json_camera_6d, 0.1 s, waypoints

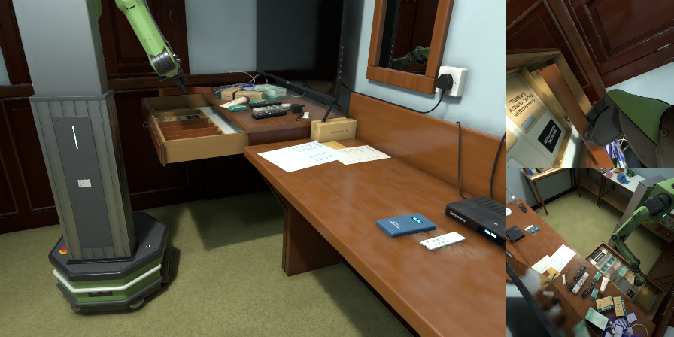R -364 -421 1908, 39 64 67, -36 -56 75, 0, tips 15 40 124, 23 54 125, 6 54 125, -10 43 56. Base. Camera 1226, 0 -92 -39
{"arm": {"position": [-0.364, -0.421, 1.908], "rotation": [-0.848, 0.529, -0.012, -0.360, -0.560, 0.746], "gripper": 0.000, "thumb": [0.015, 0.040, 0.124], "index": [0.023, 0.054, 0.125], "middle": [0.006, 0.054, 0.125], "ring": [-0.010, 0.043, 0.056]}, "base": [0.000, 0.000, 0.000]}

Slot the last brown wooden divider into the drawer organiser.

{"arm": {"position": [-0.397, -0.385, 1.922], "rotation": [-0.793, 0.605, -0.075, -0.440, -0.483, 0.757], "gripper": 0.000, "thumb": [0.015, 0.054, 0.118], "index": [0.022, 0.047, 0.122], "middle": [0.006, 0.048, 0.121], "ring": [-0.010, 0.043, 0.056]}, "base": [0.000, 0.000, -0.001]}
